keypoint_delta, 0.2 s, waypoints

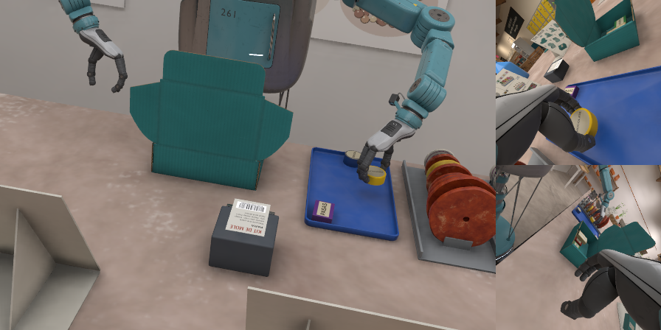R -297 605 1400, -7 98 -19, 94 0 -34, 54, tips 15 12 124, 21 81 125, 4 81 125. L 384 679 1211, 0 100 0, 80 0 60, 50, tips 15 -14 124, 21 -79 126, 4 -80 126. Base. Camera 747, 6 50 87, 99 -12 0

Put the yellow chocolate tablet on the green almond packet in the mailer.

R500500500t500500500i500500500m500500500 L467476508484500495514500506t501480497i499513498m501508499 B500500500
